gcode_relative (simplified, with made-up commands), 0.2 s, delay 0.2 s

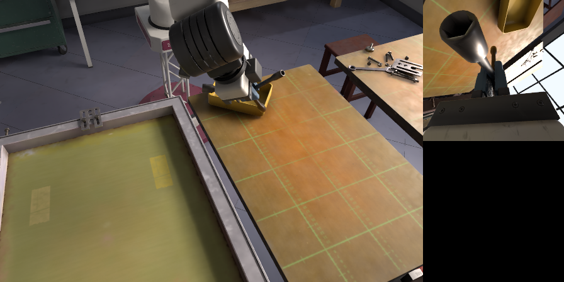R 1047 -123 150, -13 53 -84, -83 40 38, 9. Camera 1507 -395 602, -61 25 -75, 38 92 0

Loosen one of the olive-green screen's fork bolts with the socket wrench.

G91 G1 X-28.4 Y-45.5 Z3.8 A-6.3 B1.6 C-10.5 S0.0
